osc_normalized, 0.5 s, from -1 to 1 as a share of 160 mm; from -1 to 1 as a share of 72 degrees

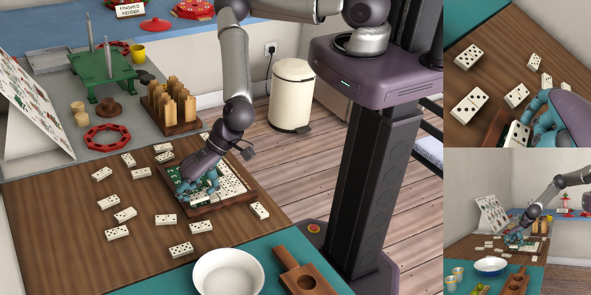R 517 36 32, -1 0 -100, 100 0 -1, 29, tips 16 17 107, 16 77 108, 6 45 63, -10 42 56, -22 42 51. Base. Camera 910 896 869, -38 -72 -58, -89 45 3

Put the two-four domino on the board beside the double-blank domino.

[-0.021, 0.010, -0.062, 0.003, -0.011, -0.008, 0.72, 0.000, 0.000, 0.000, 0.000, 0.000, 0.000, 0.000, 0.000, 0.000, 0.000, 0.000, 0.000, 0.000, 0.000, 0.000, 0.000, 0.000, 0.000]
